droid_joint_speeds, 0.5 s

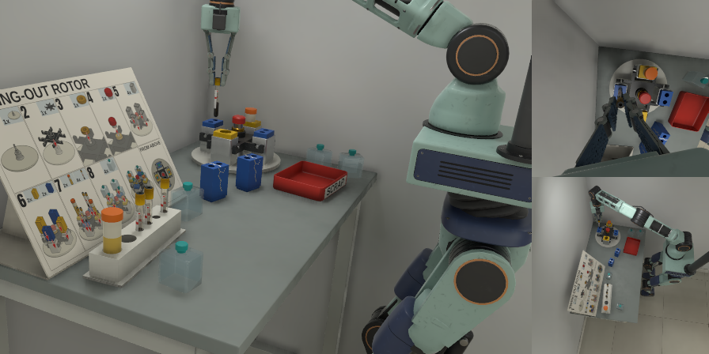R joints -1 61 -46 50 39 80 36, 662 -198 212, 0 -2 -100, -93 -36 1, 15. Torso joints 398. Base. Camera -4 1139 468, 33 -88 -33, -92 -38 9

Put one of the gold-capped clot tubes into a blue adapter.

[-0.02, 0.09, 0.05, 0.12, 0.02, -0.20, -0.03, 0.93, -0.001, 0.000, 0.000, 0.000]
